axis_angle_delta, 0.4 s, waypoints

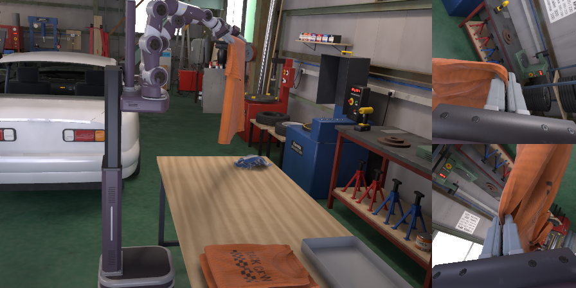R 489 -16 1607, 77 32 -55, -63 55 -55, 7. L 667 334 1606, 87 22 -45, 49 -54 68, 7. Base. Camera -106 -2235 1654, 23 93 -27, 97 -22 7

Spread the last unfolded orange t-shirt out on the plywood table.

right position: -0.5 3.7 1.1; rotation: 0.98 0.06 -0.18 9.0; gripper: 0.4
left position: 3.3 3.0 0.9; rotation: 0.94 -0.28 -0.20 7.8; gripper: 0.5
base: 0.0 0.0 0.0
